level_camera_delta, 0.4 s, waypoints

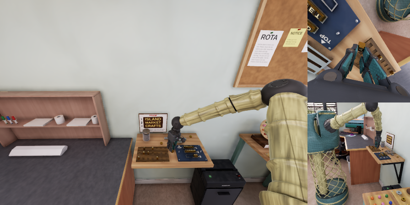R 133 644 583, -14 99 0, -83 -12 -55, 17. Base. Camera 729, 0 41 91, 100 0 0

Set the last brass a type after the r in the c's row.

R570498485515430518492 B500500500
